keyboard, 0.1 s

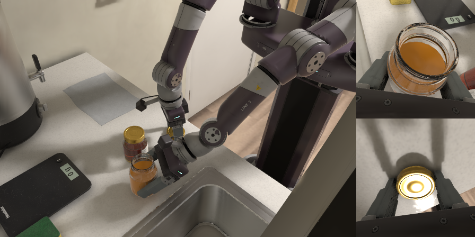R 6 683 680, 11 99 4, -32 0 95, 60. L -81 643 467, -80 56 -22, -28 -2 96, 74. Camera 696, 2 68 74, 100 -2 0

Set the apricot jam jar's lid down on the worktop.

R> x10 L> a3 s4 x10
